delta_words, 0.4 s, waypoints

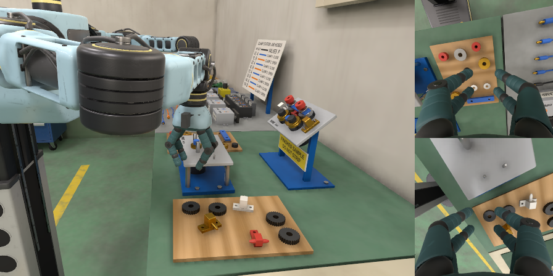R -29 277 609, -1 100 -2, 95 1 -30, 36, tips 18 -26 131, 19 26 131, -19 26 131, -19 -26 131. L -71 254 1074, 0 100 0, 1 0 100, 36, tips 19 26 131, 19 -26 131, -19 -26 131, -19 26 131. Base. Camera 392, 1 34 94, 100 -3 0

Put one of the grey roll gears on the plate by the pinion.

R right 1 down 55 near 51 tipaway 1 ccw 10t500500500i500500500m500500500r500500500 L tipaway 0 close 1t500499500i500500500m500500500r500500500 B500500500
